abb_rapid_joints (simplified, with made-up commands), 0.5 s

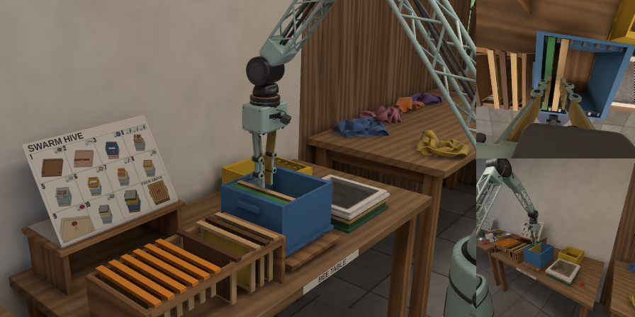R joints -5 31 111 0 38 5, 731 60 245, 1 0 -100, 0 -100 0, 25. Torso joints 85. Base. Camera -290 1264 874, 64 -69 -34, -73 -68 -1
MoveAbsJ [-4.8,31.2,110.6,0.3,37.9,4.8], v10, fine, tool0;
g_MoveTo 25.1;
Set_torso [84.7];
Set_base [0.0,0.0,0.0];

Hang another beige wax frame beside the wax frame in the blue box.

MoveAbsJ [-14.2,30.3,111.2,0.0,38.6,14.0], v300, fine, tool0;
